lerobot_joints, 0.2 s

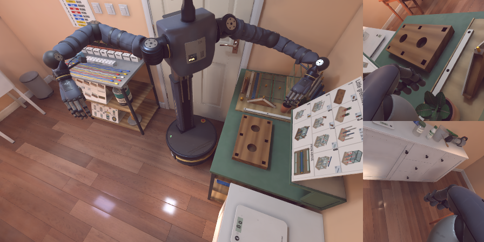R joints 75 145 -74 105 127 -65 -42, 160 -620 358, 0 0 -100, 100 0 0, 96, tips 15 -12 123, 21 106 124, 4 106 125, -13 107 122, -28 104 102. L joints 35 63 -32 71 104 -85 -85, 488 449 125, 0 0 -100, -19 98 0, 75, tips 15 -2 125, 21 -92 126, 4 -92 125, -12 -93 122, -28 -94 107. Torso joints 776. Base. Camera 872 -435 913, -57 23 -79, 46 88 -8
{"right_j1.pos": 75.3, "right_j2.pos": 144.5, "right_j3.pos": -73.9, "right_j4.pos": 105.0, "right_j5.pos": 127.2, "right_j6.pos": -65.2, "right_j7.pos": -42.0, "right_grip.pos": 100, "right_thumb_x.pos": 15.0, "right_thumb_y.pos": -12.1, "right_thumb_z.pos": 123.1, "right_index_x.pos": 21.1, "right_index_y.pos": 105.7, "right_index_z.pos": 124.2, "right_middle_x.pos": 4.0, "right_middle_y.pos": 106.3, "right_middle_z.pos": 125.3, "right_ring_x.pos": -12.5, "right_ring_y.pos": 106.7, "right_ring_z.pos": 121.6, "right_little_x.pos": -28.1, "right_little_y.pos": 104.4, "right_little_z.pos": 102.2, "left_j1.pos": 35.5, "left_j2.pos": 63.0, "left_j3.pos": -32.4, "left_j4.pos": 70.6, "left_j5.pos": 104.2, "left_j6.pos": -84.8, "left_j7.pos": -85.3, "left_grip.pos": 78, "left_thumb_x.pos": 15.2, "left_thumb_y.pos": -1.8, "left_thumb_z.pos": 124.7, "left_index_x.pos": 21.0, "left_index_y.pos": -91.9, "left_index_z.pos": 125.6, "left_middle_x.pos": 4.1, "left_middle_y.pos": -92.3, "left_middle_z.pos": 125.3, "left_ring_x.pos": -12.4, "left_ring_y.pos": -92.7, "left_ring_z.pos": 121.6, "left_little_x.pos": -27.6, "left_little_y.pos": -93.6, "left_little_z.pos": 107.1, "t1.pos": 776.1, "forward.pos": 0.0, "left.pos": 0.0, "turn_left.pos": 0.0}

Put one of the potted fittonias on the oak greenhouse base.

{"right_j1.pos": 75.3, "right_j2.pos": 144.5, "right_j3.pos": -73.8, "right_j4.pos": 105.0, "right_j5.pos": 127.2, "right_j6.pos": -65.2, "right_j7.pos": -42.0, "right_grip.pos": 100, "right_thumb_x.pos": 14.9, "right_thumb_y.pos": -12.0, "right_thumb_z.pos": 123.1, "right_index_x.pos": 21.1, "right_index_y.pos": 105.6, "right_index_z.pos": 124.3, "right_middle_x.pos": 3.9, "right_middle_y.pos": 106.3, "right_middle_z.pos": 125.3, "right_ring_x.pos": -12.6, "right_ring_y.pos": 106.7, "right_ring_z.pos": 121.6, "right_little_x.pos": -28.2, "right_little_y.pos": 104.3, "right_little_z.pos": 102.2, "left_j1.pos": 34.1, "left_j2.pos": 61.3, "left_j3.pos": -32.8, "left_j4.pos": 68.5, "left_j5.pos": 103.4, "left_j6.pos": -83.0, "left_j7.pos": -87.6, "left_grip.pos": 79, "left_thumb_x.pos": 15.3, "left_thumb_y.pos": -1.4, "left_thumb_z.pos": 124.8, "left_index_x.pos": 21.0, "left_index_y.pos": -92.3, "left_index_z.pos": 125.6, "left_middle_x.pos": 4.1, "left_middle_y.pos": -92.2, "left_middle_z.pos": 125.3, "left_ring_x.pos": -12.5, "left_ring_y.pos": -92.3, "left_ring_z.pos": 121.6, "left_little_x.pos": -28.4, "left_little_y.pos": -93.8, "left_little_z.pos": 107.4, "t1.pos": 776.1, "forward.pos": 0.0, "left.pos": 0.0, "turn_left.pos": 0.0}
